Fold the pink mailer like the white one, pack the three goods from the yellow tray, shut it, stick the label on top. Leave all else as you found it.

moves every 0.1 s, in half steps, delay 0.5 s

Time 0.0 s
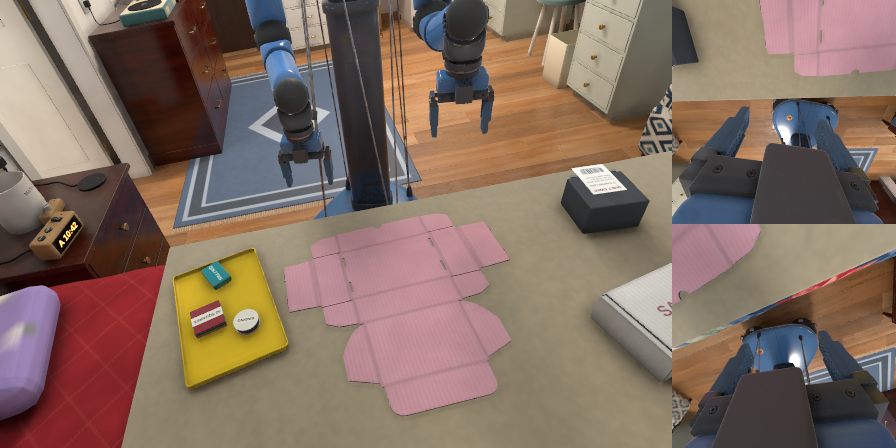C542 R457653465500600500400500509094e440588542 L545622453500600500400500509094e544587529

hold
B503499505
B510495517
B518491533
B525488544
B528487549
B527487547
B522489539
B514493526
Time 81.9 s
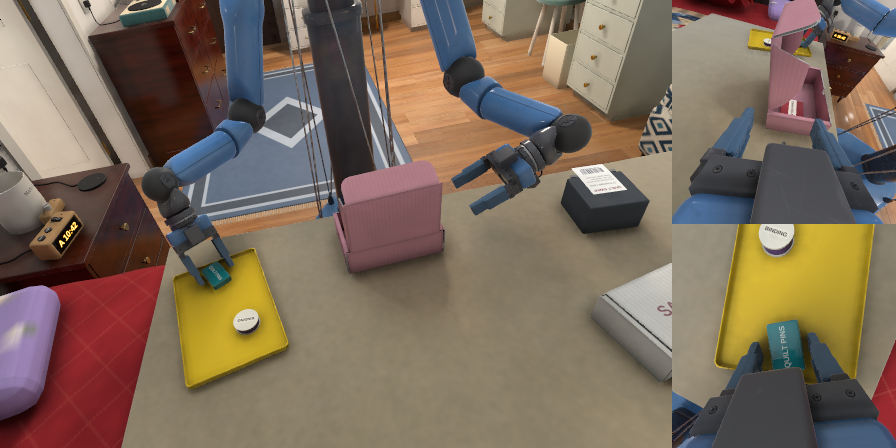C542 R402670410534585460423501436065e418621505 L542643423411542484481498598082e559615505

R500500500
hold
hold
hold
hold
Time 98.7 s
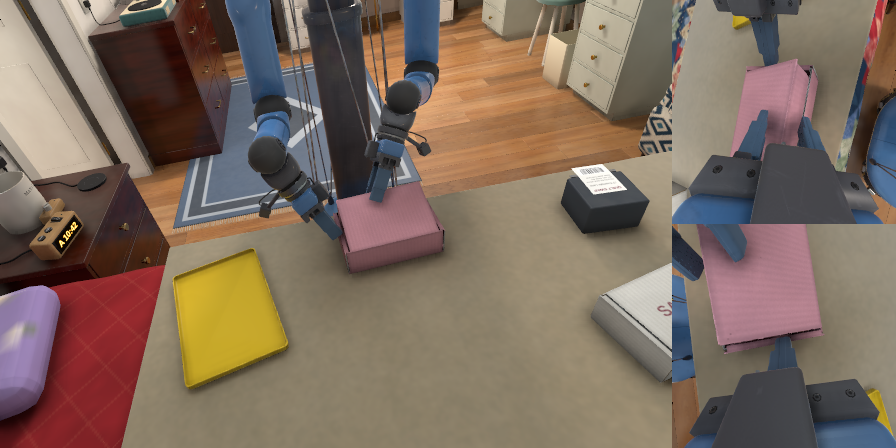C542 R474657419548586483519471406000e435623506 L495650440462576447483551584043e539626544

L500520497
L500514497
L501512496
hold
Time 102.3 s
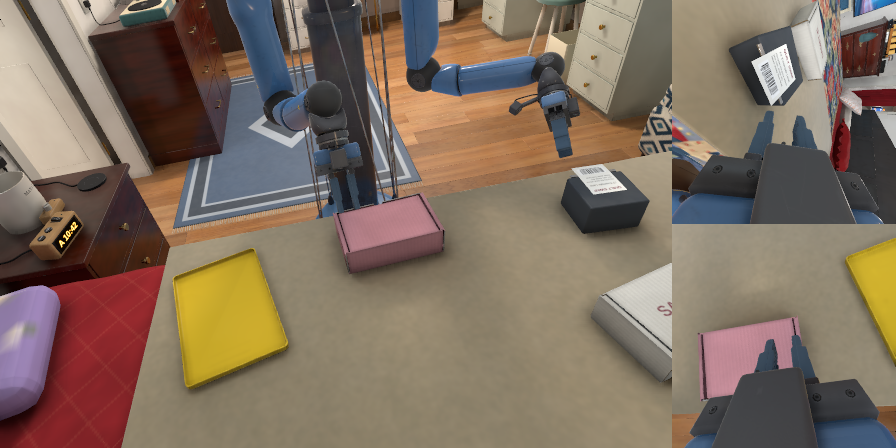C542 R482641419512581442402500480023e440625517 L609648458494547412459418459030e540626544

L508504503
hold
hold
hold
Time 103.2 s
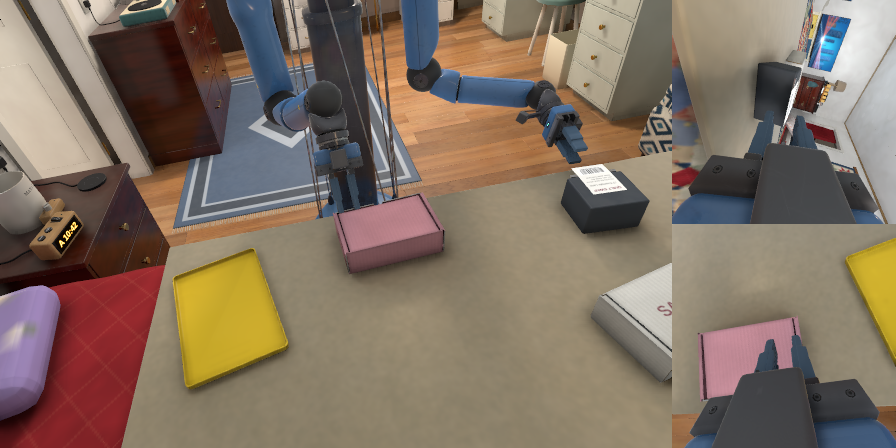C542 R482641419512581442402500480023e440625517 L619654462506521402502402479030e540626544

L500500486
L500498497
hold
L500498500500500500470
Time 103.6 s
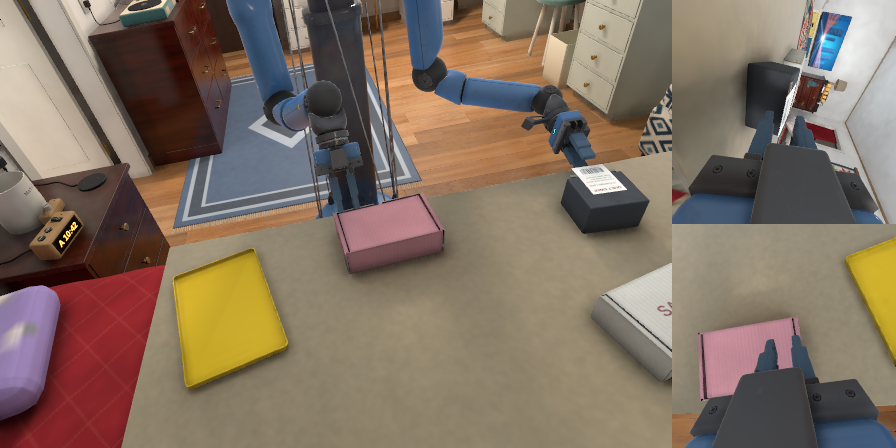C542 R482641419512581442402500480023e440625517 L620654450505521402502402479030e545626542

hold
L501500498
hold
hold
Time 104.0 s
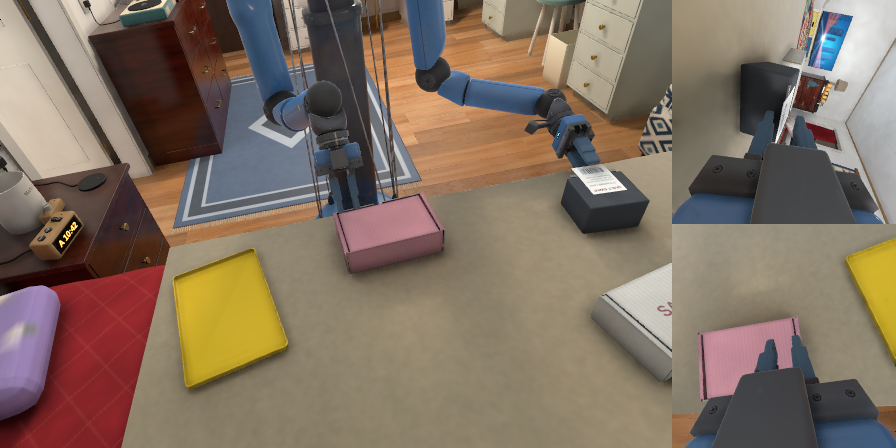C542 R482641419512581442402500480023e440625517 L620654449506521402502402479030e546626541

hold
hold
hold
L499490502494500498500
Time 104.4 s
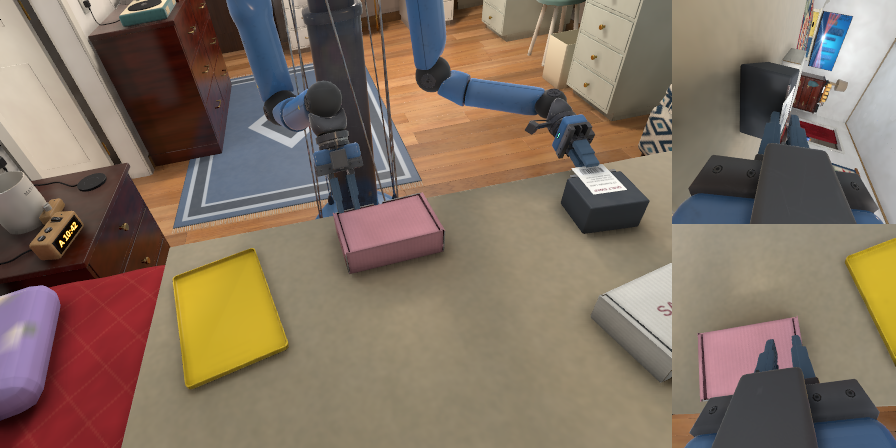C542 R482641419512581442402500480023e440625517 L620654448506521402502402479007e546626541

L499476504488500499500
L499458509483500500500
L497446515481502499500
L486450534496506499500
L471460548510510500500
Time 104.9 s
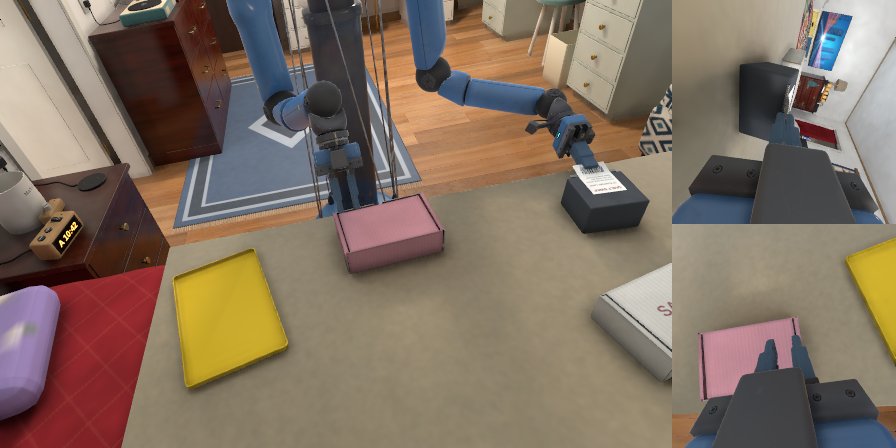C542 R482641419512581442402500480023e440625517 L620654448506521402501402479000e546626541

L447474533513518499500
L424486507510526500500
L404496483506534499500
L394502469503540500500
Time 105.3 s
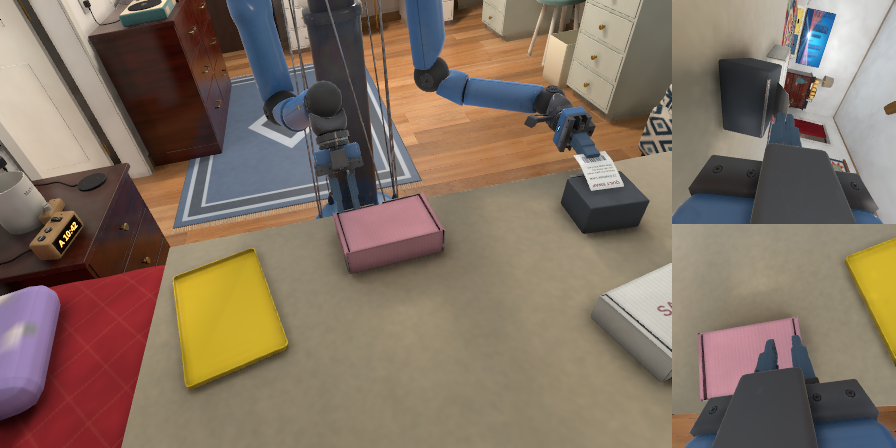C542 R482641419512581442402500480023e440625517 L619644451505510401501400490000e543626543

L389504463500544500500
L388504464500544500500
L387502466500542500500
L387502466500542500500
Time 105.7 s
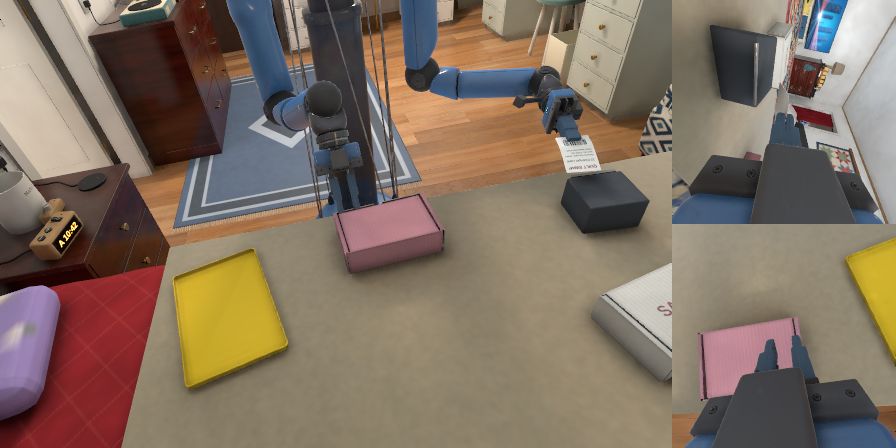C542 R482641419512581442402500480023e440625517 L605639456489518402498402482000e538626545

L388502467501542498500
L391504467501542498500
L391504467500542500500
L390502468500542500500
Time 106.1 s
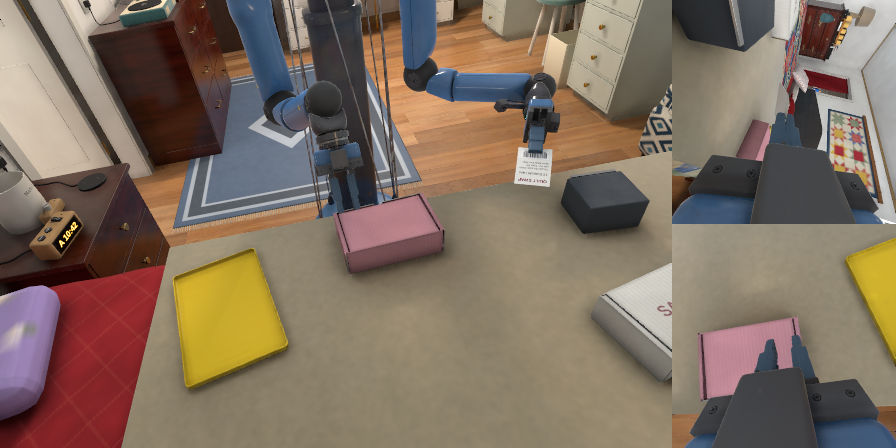C542 R482641419512581442402500480023e440625517 L584640449463519409493402483000e538626545

L390504468501542498500
L392504470501544498500
L393502471500544500500
L393502471500542500500
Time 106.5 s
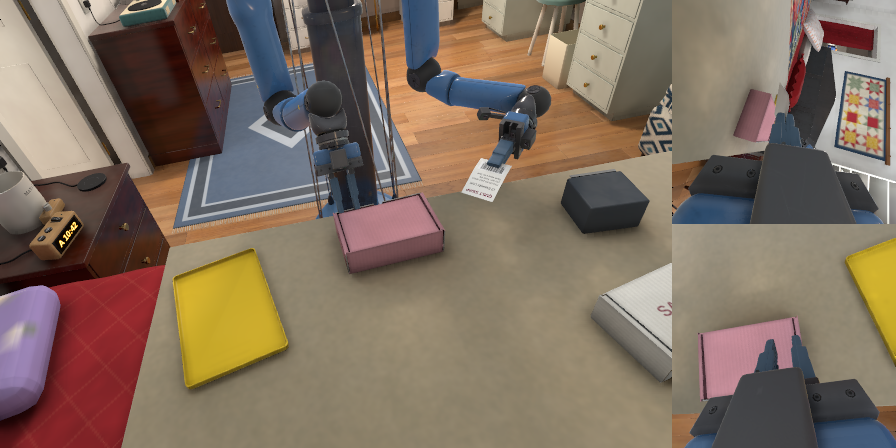C542 R482641419512581442402500480023e440625517 L556641441434520428486402486000e542626541

R497500500 L394504469501540498500
R496500502500502500500 L402504472501538498500
L438500483500524500500
hold
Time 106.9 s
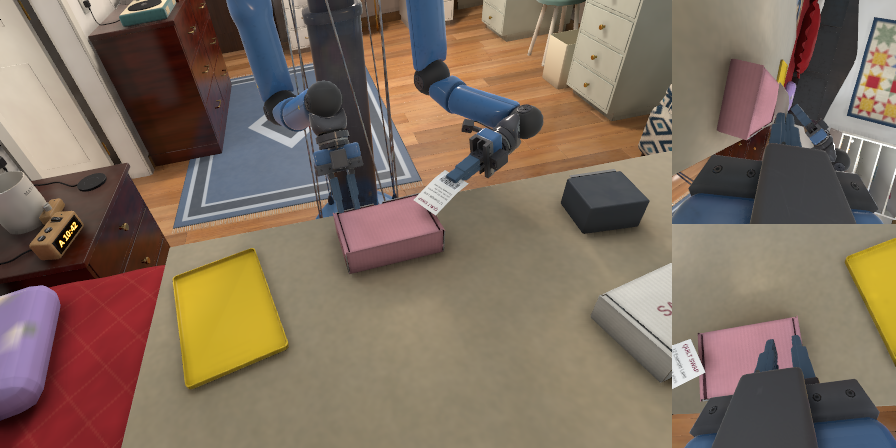C542 R482641419511581442402500480023e440625517 L535641435416521449482402490000e545626534

hold
L500500500500500500500
hold
hold
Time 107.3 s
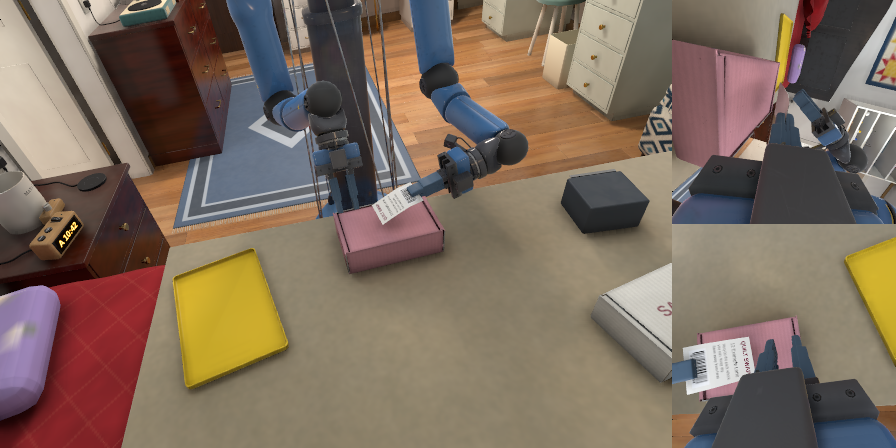C542 R482641419511581442402500481023e440625518 L513642429405521477479402495000e547622519

R498500499
hold
R517504504503500500500 L502512501
R547512509507498500500 L504540501
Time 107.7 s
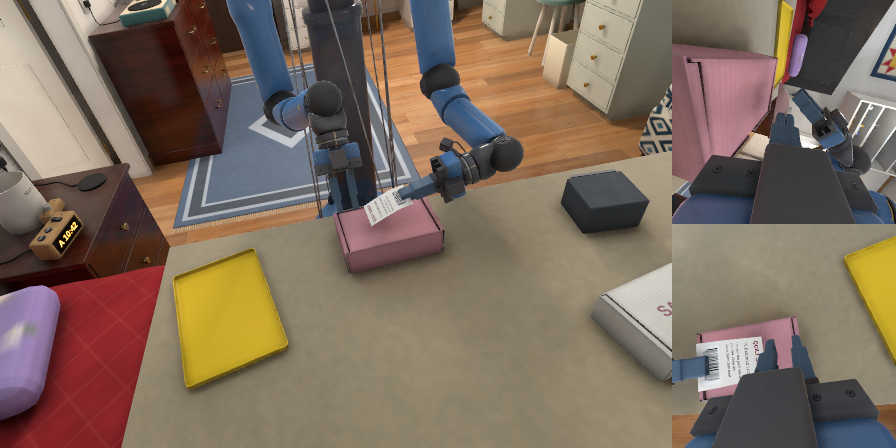C542 R482641420511581442402500481023e440625518 L510642428404521481480402496000e546622516

R559520510510498503500 L504552501
R553528508515500503500 L503544500
R535536506519500504500 L501530498
R515544503522500503500 L500518500
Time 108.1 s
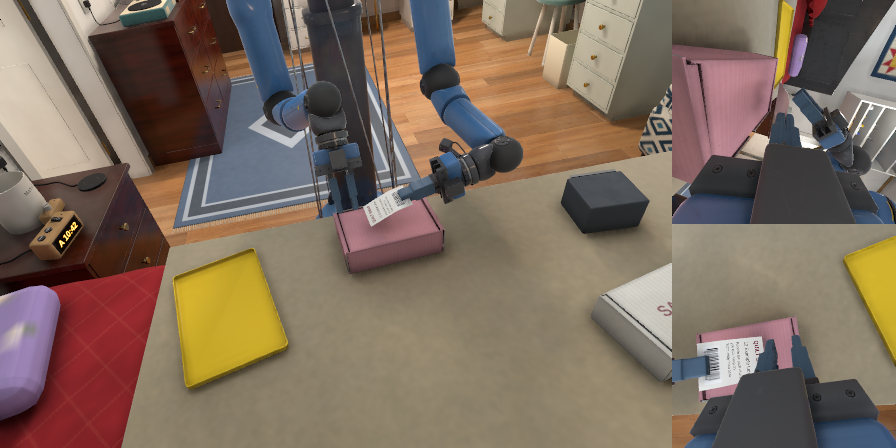C542 R482641420511581443402500481023e440625517 L510643428404521481479402496000e546621516

R502546501518500503500 L499508502
R500542500509500501500
R502534501
R502524501
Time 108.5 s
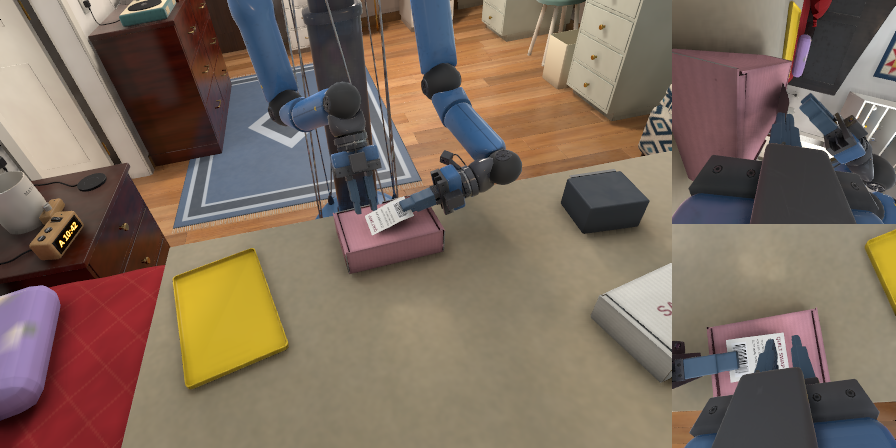C542 R493646422510586451402500480023e446623512 L510652428404521481480402496000e547621514

R499524502 L499500502502500501512
L500498500503500500500
L500498500
hold
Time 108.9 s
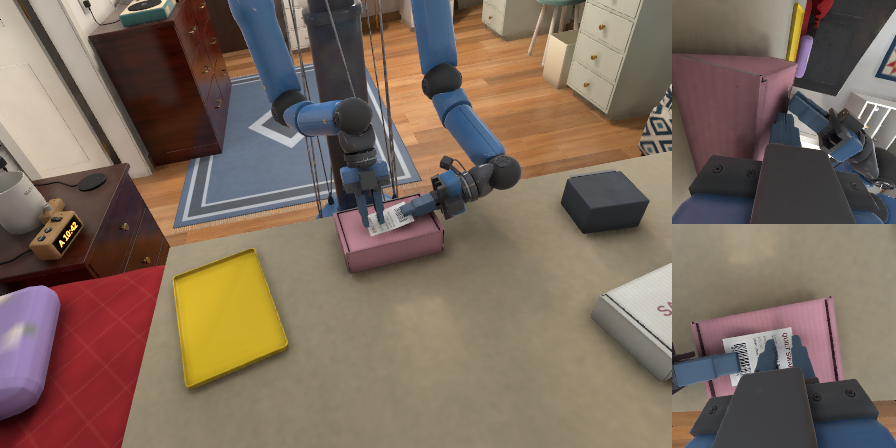C542 R494656421508591460402500481023e447622509 L510654428404521481479402496000e547621514

hold
R500524500
L501500498
hold
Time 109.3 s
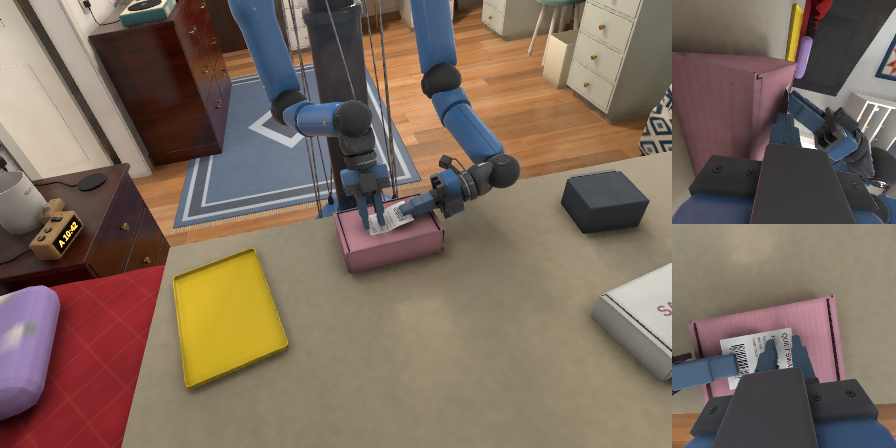C542 R494656422508591459402500480023e447623510 L510653428404521480479402497000e547621514

hold
hold
hold
hold
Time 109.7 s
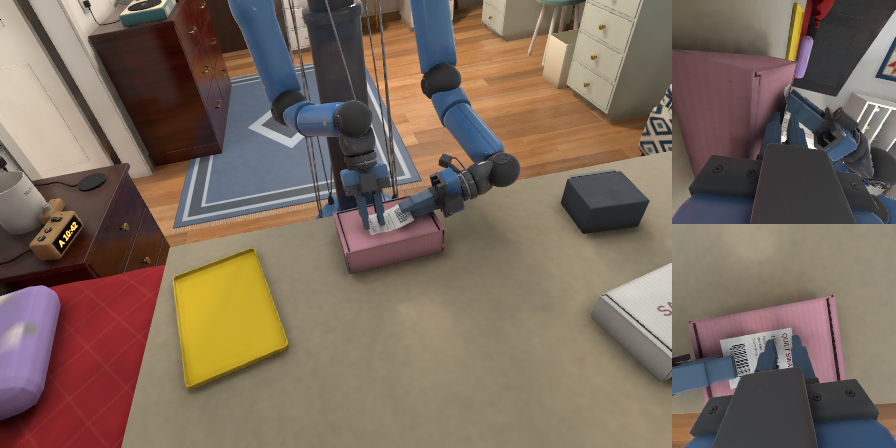C542 R494656422508591459402500480023e447623510 L510653428404521481479402496012e547621514

L502504494
hold
hold
hold
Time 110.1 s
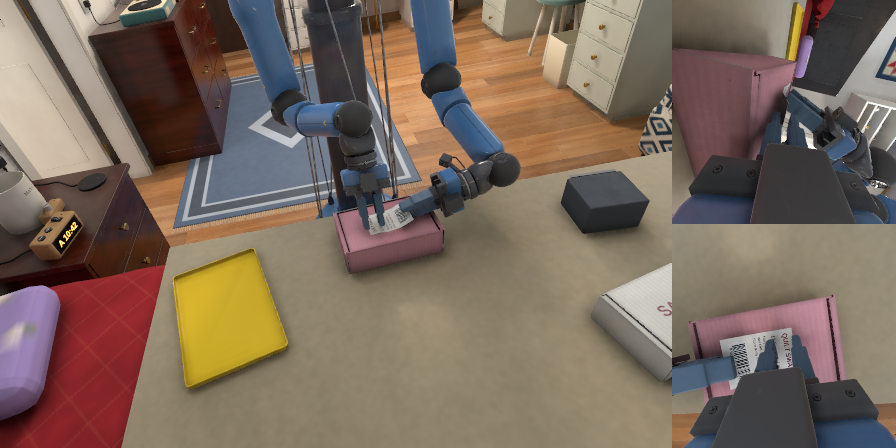C542 R494656422508591459402500480023e447623510 L510653428404521481479402496012e547621514

L524500500
R500522500 L550496506
R502508501 L567488509501494498500
R510494503 L572480509503488495540
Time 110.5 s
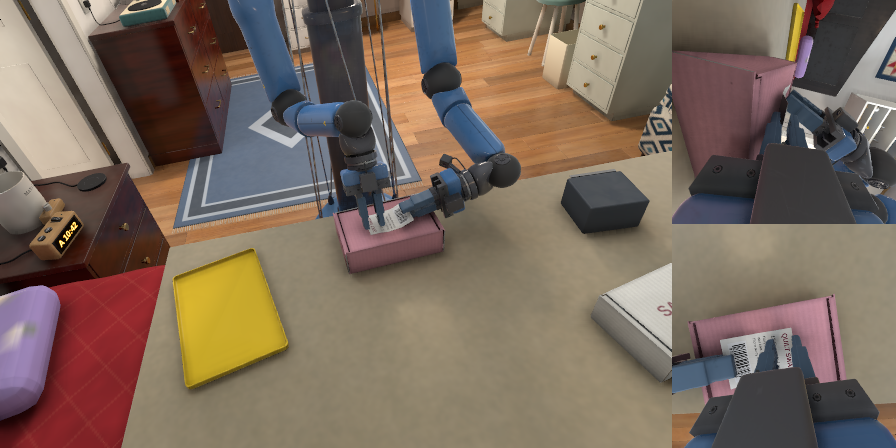C542 R494656422508591459402500480023e447623510 L510653428404521481479402496012e547621514

R539486508 L559476510507482490540
R560486513 L540472509508474486540
R552502513 L530472509507470483540
R533518509 L527474507507468483540
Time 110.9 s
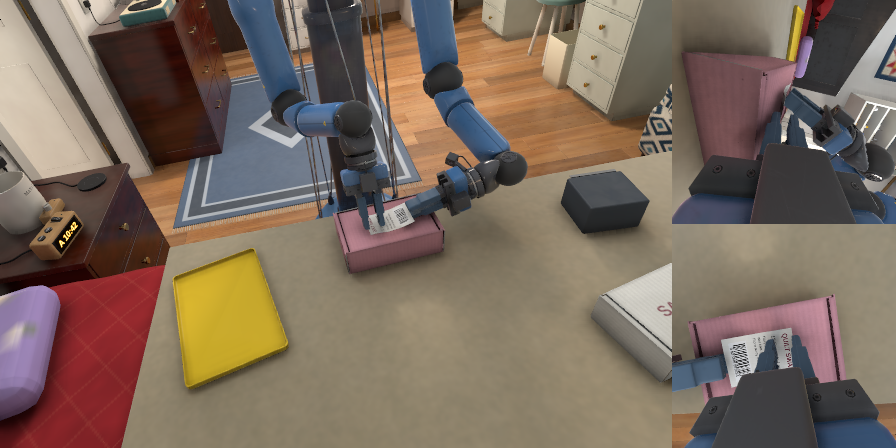C542 R494656422508591459402500480023e447623509 L518652429404522480479402496012e550621515

R515524503 L528474505509466484500
R504522501 L528476505509466484500
R502524501 L529478504509468484500
R500526500 L529480501508470486500
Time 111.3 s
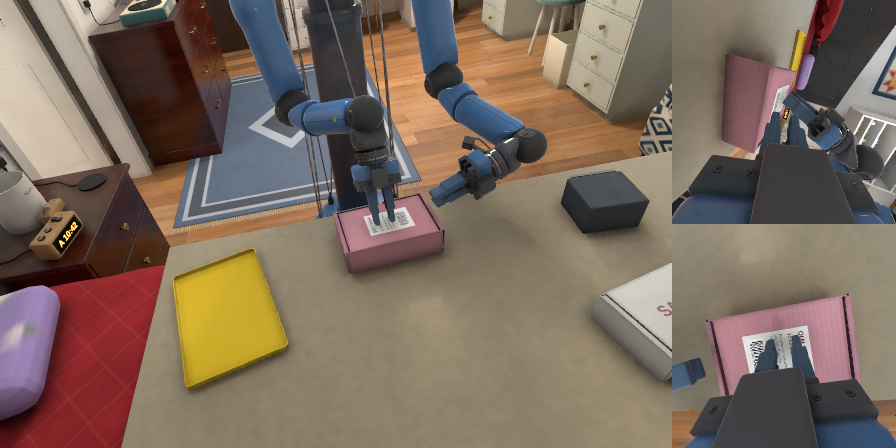C542 R503654423508591460402500480023e451621507 L530647431411531466472405487028e548624526

L520488499504482491500
L507498497
hold
hold
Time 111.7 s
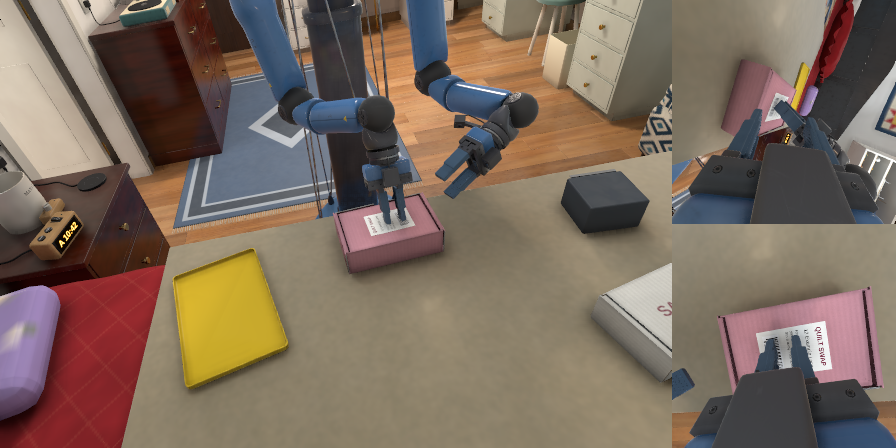C542 R506656424508591459402500481022e452621508 L535641433428545447465411472060e543626536

R489486502494498498500
R474448506485498497538
R451424507476500495500
R428426515472500495500
